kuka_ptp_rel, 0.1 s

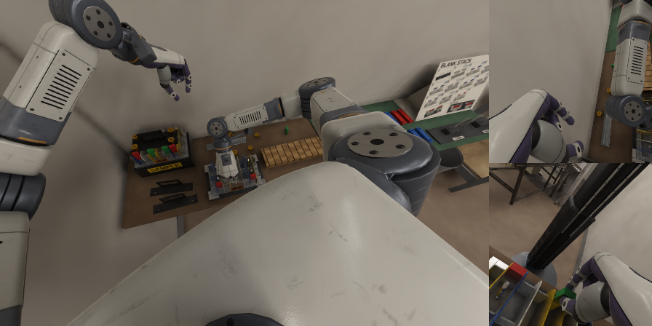R joints 58 45 -90 99 105 -81 -108, 348 -169 110, -6 4 -100, -91 41 7, 0, tips 15 37 124, 16 59 125, 7 45 63, -10 43 56, -22 41 51. L joints 79 3 -62 80 75 -78 -3, 538 -146 418, 0 0 -100, -28 96 0, 15, tips 15 -26 124, 15 -68 126, 7 -44 74, -10 -40 66, -22 -39 59. Torso joints 889. Base. Head -38 61. Camera 102 -40 732, 38 -30 -87, -61 -79 0

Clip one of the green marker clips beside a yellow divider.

R: PTP_REL {A1 -0.18, A2 -0.12, A3 -0.04, A4 -0.26, A5 -0.12, A6 0.11, A7 -0.17}
R: GRIP(0.5)
